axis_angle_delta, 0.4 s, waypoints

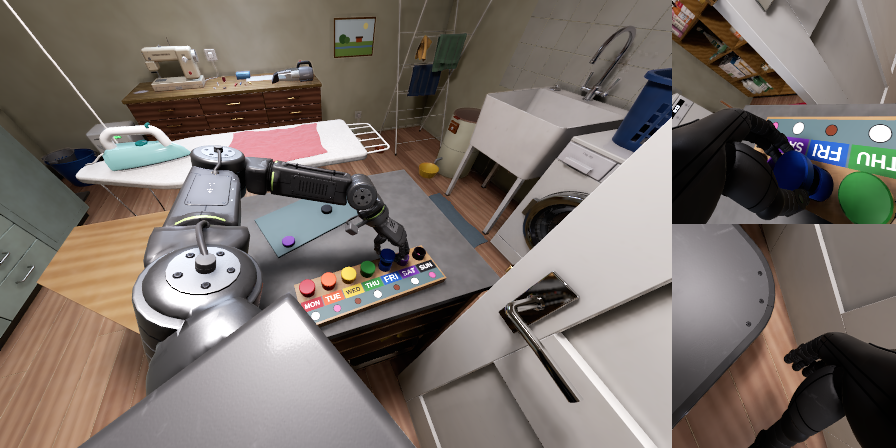R 42 -260 356, -49 -8 -87, 87 -2 -49, 81, tips 13 -10 103, 18 89 104, 3 90 105, -11 90 102, -24 88 86. L 446 230 866, 0 0 -100, -45 89 0, 34, tips 13 -16 104, 20 -63 105, 5 -62 105, -9 -36 47, -18 -35 43. Base. Head 48 47. Camera 105 60 1363, 46 51 -73, 74 -67 0

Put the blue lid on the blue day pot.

right position: 0.0 0.0 0.0; thumb: 0.0 0.0 0.0; index: 0.0 0.0 0.0; ring: 0.0 0.0 0.0
left position: 0.0 -0.1 -0.8; rotation: -0.87 -0.41 -0.27 0.1; gripper: 2.0; thumb: 0.1 -1.7 -0.4; index: -0.1 1.0 -0.2; middle: 0.0 0.9 -0.3; ring: 0.0 0.0 0.0; little: 0.0 0.0 0.0
base: 0.0 0.0 0.0
